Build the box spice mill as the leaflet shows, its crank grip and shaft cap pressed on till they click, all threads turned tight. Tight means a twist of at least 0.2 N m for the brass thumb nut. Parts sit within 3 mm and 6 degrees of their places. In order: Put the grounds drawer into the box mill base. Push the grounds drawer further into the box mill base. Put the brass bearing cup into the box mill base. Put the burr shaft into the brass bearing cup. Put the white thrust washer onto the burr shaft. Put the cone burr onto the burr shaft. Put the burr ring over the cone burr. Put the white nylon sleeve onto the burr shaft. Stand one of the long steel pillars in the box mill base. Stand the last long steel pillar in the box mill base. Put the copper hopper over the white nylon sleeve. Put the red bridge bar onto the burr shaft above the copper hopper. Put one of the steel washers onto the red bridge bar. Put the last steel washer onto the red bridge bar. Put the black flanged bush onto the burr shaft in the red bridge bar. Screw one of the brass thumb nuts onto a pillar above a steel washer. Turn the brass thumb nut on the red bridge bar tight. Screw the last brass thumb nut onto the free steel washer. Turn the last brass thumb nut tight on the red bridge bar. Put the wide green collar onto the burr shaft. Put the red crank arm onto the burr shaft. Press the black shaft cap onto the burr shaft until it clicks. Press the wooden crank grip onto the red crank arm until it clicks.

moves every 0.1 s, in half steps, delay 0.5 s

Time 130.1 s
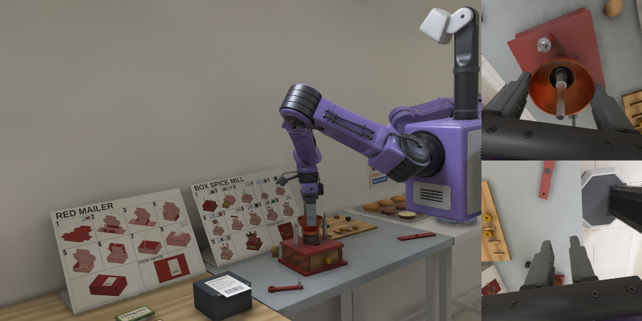C509 R636585628500600500562500422024e711523664 L550607602500600500504500600083e538509530

L500504500
L500506500
hold
L500504500
L500504500
L500504498
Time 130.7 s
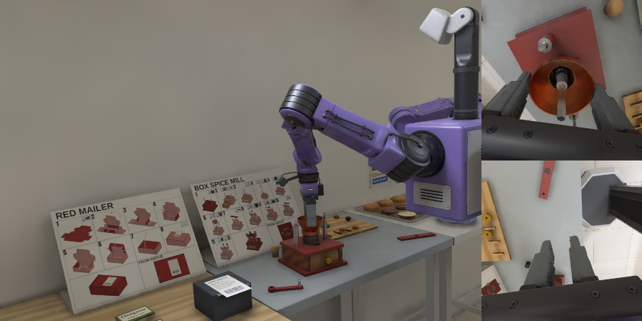C509 R636585627500600500562500422024e711523664 L550607602500600500504500600083e538510530

L500504498
L502504500
L502504500
L500504500
L500504500
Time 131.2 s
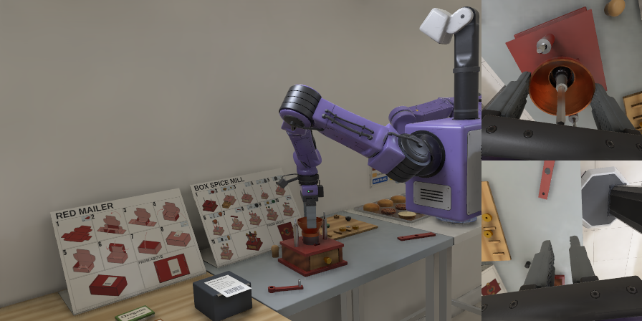C509 R636585627500600500562500422024e711523664 L550608602500600500504500600083e538510531

L500504500
hold
hold
L500502500500500500510
L500502500500500500509
